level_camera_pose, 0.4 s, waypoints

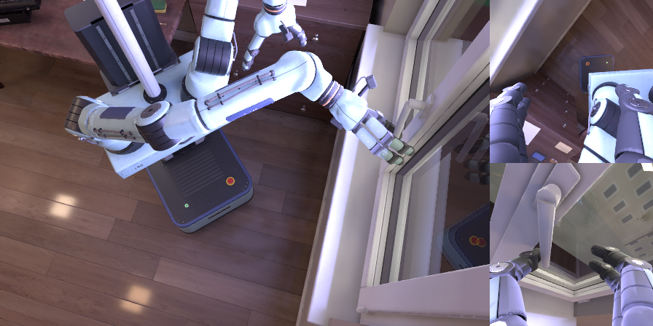R 300 816 344, 80 33 -50, -19 -65 -73, 84, tips 0 -62 177, 15 44 178, -15 44 178. L 30 935 700, 0 100 0, -87 0 -49, 152, tips 0 92 177, 15 -91 178, -15 -91 178. Camera 2235, -6 93 35, 100 6 0
R575704336580533450481435427084t500500500i500500500m500500500 L507734425500600500413500451152t500500500i500500500m500500500

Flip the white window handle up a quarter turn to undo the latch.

R573693330577522440486414451054t500549491
